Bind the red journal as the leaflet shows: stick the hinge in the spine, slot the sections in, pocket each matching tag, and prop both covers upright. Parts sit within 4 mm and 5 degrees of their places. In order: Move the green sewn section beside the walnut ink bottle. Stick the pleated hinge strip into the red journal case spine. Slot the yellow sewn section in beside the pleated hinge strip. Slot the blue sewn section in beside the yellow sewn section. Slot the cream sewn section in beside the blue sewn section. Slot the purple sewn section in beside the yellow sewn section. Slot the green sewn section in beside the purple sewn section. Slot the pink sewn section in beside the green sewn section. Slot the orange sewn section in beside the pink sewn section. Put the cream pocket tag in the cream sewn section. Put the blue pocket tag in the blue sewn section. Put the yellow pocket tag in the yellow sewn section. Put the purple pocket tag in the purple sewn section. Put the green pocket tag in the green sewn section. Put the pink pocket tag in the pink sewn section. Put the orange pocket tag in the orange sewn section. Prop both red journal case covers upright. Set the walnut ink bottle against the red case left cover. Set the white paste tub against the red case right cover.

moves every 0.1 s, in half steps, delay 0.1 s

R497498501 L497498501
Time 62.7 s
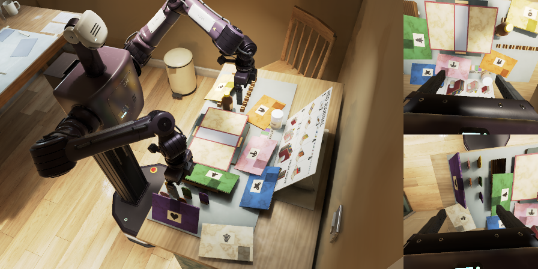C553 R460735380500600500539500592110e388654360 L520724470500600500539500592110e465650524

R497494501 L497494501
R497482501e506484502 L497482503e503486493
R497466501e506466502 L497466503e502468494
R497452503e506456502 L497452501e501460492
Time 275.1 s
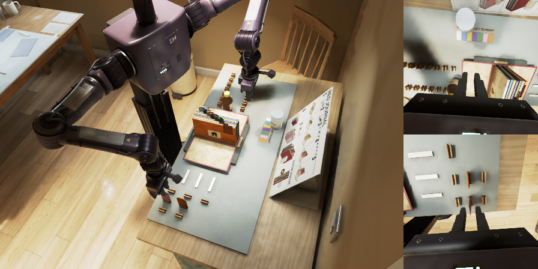C553 R436768390500600500463500407020e368671396 L527750487500600500462500407014e546652553

R498506504
R498516504
R499530506498502499500e511518494
R499538506e511526494
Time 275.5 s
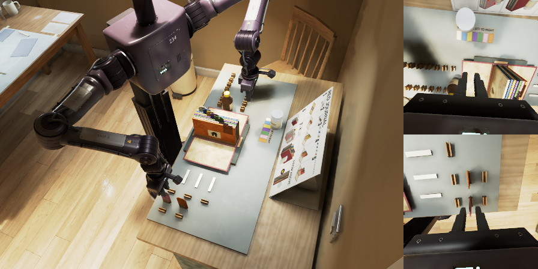C553 R436771390500600500463500407020e368671396 L527750487500600500462500407014e546652553

R498536506e509520495
R498526504498500499480e506514496
R498512504e508508497
R498502504500500500500
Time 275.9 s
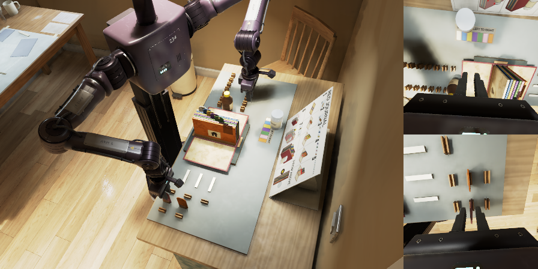C553 R436778391500600499462499407020e369676395 L527750487500600500462500407014e546652553

hold
hold
hold
R500496504
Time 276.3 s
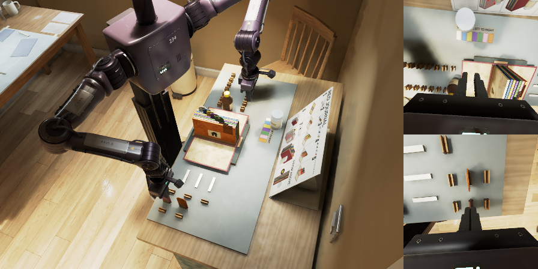C553 R435779391500600499462499407001e370676395 L527750487500600500462500407014e546652553

R500484504
R502468505
R511446516
R521426527
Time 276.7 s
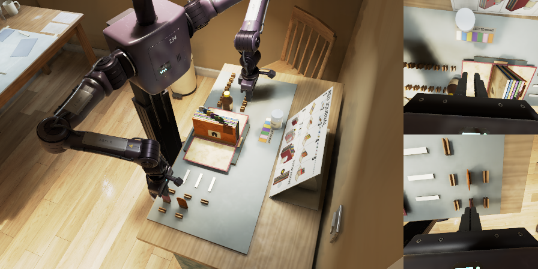C553 R436774391500600499462499407001e369676395 L527750487500600500462500407014e546652553

R535408541
R547400553e540456489
R552400557e558426492
R554400561e561404500
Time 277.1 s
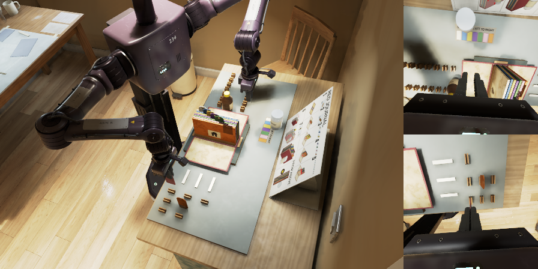C553 R445754401501600499462500407001e372670394 L527750487500600500462500407014e546652553

R557412564e570406509
R561428570e575416513
R569450578e589430517
R575468583e601438524
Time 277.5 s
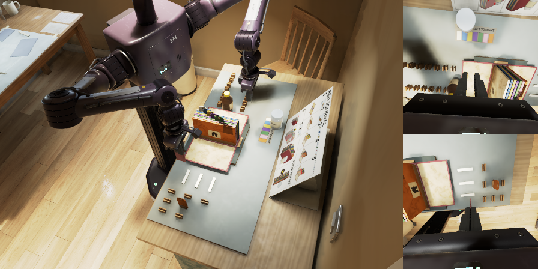C553 R458736415500600499462499407001e387650396 L527750487500600500462500407014e546652553

R582486588e612456524
R587498592e619474527
R586506594e621490533
R584512593e618502540
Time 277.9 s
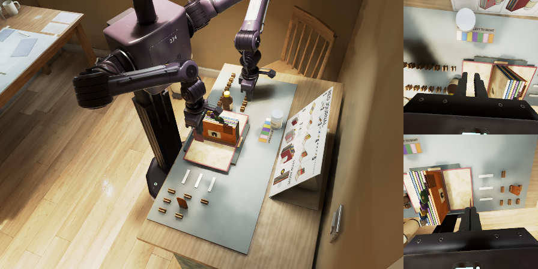C553 R476734435499600499462499407001e411639402 L527750487500600500462500407014e546652553

R584518593e615510547
R581522590e608516553
R565520572e584516547
R546516550e556514537
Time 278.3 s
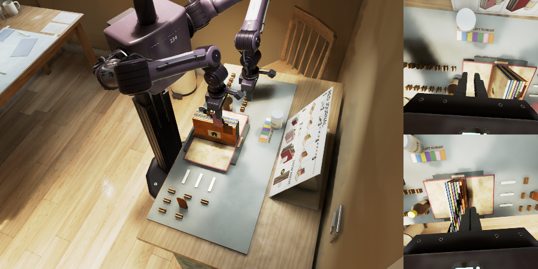C553 R495738455499600499462499407001e436640413 L527750487500600500462500407014e546652553

R522508525
hold
R496498498
hold
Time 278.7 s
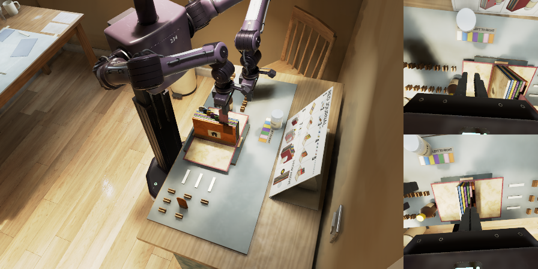C553 R500740460500600499462499407001e444642418 L527750487500600500462500407014e546652553

hold
hold
R496498498
hold
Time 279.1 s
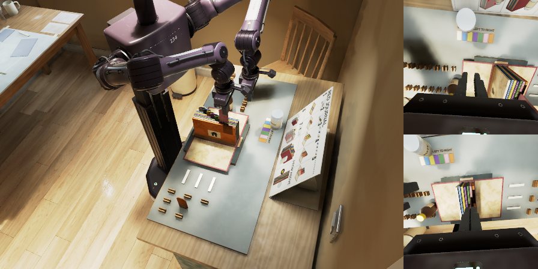C553 R500740460500600499462499407001e444642418 L527750487500600500462500407014e546652553

hold
R496500498
hold
hold
hold
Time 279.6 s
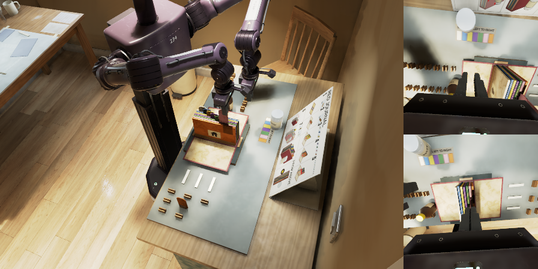C553 R500740459500600499462499407001e444642418 L527750487500600500462500407014e546652553

hold
R496500498
R494502498
R494508498
R496514500503500499500
